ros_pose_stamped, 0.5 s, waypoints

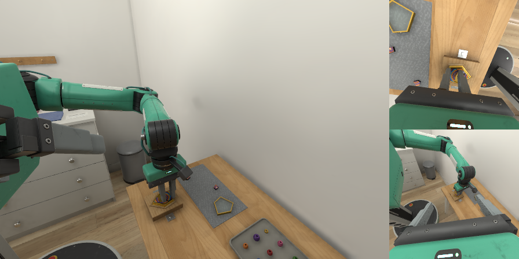R 361 -249 336, 29 76 -58, 95 -15 27, 110. L 501 -52 38, 0 0 -100, -96 -29 0, 18. Camera 484 -444 453, 22 87 -45, 97 -25 0
right_pose: {position: {x: 0.3612, y: -0.2488, z: 0.3364}, orientation: {x: -0.635, y: -0.621, z: -0.416, w: 0.194}}
right_gripper: {position: 0.1100}
left_pose: {position: {x: 0.5015, y: -0.0515, z: 0.0385}, orientation: {x: -0.804, y: 0.595, z: -0.002, w: 0.000}}
left_gripper: {position: 0.0183}

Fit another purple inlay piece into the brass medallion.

right_pose: {position: {x: 0.3613, y: -0.2491, z: 0.3364}, orientation: {x: -0.635, y: -0.622, z: -0.416, w: 0.194}}
left_pose: {position: {x: 0.5016, y: -0.0516, z: 0.0386}, orientation: {x: -0.803, y: 0.596, z: -0.002, w: 0.004}}
left_gripper: {position: 0.0333}
